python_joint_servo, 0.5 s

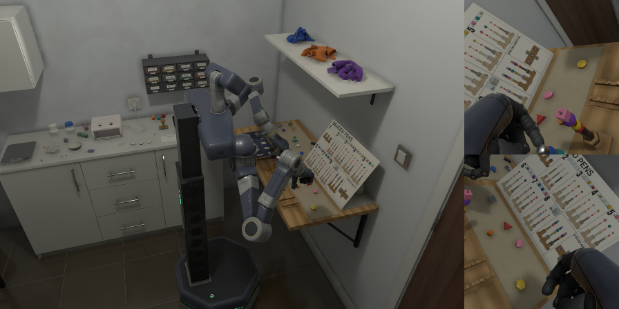R joints 91 63 -48 129 93 -101 -1, 320 -291 1066, 0 0 -100, 87 49 0, 13, tips 17 27 106, 18 66 108, 6 43 74, -10 40 66, -21 39 59. L joints 26 103 -89 126 66 -66 69, 345 -17 1017, 0 0 -100, -77 64 0, 1, tips 18 -35 105, 18 -58 108, 7 -44 73, -10 -41 65, -22 -39 59. Torso joints 578. Base. Camera -297 -1358 2062, 23 79 -57, 96 -28 0
right.servo_j([1.595, 1.103, -0.843, 2.249, 1.621, -1.763, -0.019])
right.gripper.move(0.013)
right.move_thumb(0.017, 0.027, 0.106)
right.move_index(0.018, 0.066, 0.108)
right.move_middle(0.006, 0.043, 0.074)
right.move_ring(-0.010, 0.040, 0.066)
right.move_little(-0.021, 0.039, 0.059)
left.servo_j([0.462, 1.795, -1.556, 2.205, 1.160, -1.160, 1.201])
left.gripper.move(0.001)
left.move_thumb(0.018, -0.035, 0.105)
left.move_index(0.018, -0.058, 0.108)
left.move_middle(0.007, -0.044, 0.073)
left.move_ring(-0.010, -0.041, 0.065)
left.move_little(-0.022, -0.039, 0.059)
torso.move(0.578)
base.move(0.000, 0.000, 0.000)

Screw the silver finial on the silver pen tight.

right.move_middle(0.006, 0.044, 0.073)
left.servo_j([0.462, 1.794, -1.557, 2.205, 1.159, -1.160, 1.200])
left.gripper.move(0.000)
left.move_thumb(0.013, -0.041, 0.104)
left.move_index(0.023, -0.052, 0.106)
left.move_little(-0.021, -0.039, 0.059)
